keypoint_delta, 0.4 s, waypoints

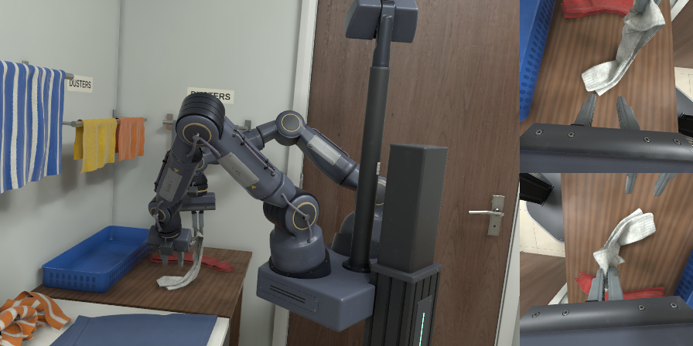R -160 399 1468, 10 99 1, -99 10 -10, 5. L -212 454 1333, 4 85 53, 100 0 -8, 34. Base. Camera 552, 1 13 99, 100 -8 0

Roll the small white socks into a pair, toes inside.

R518554504547485497559493501 B500500500
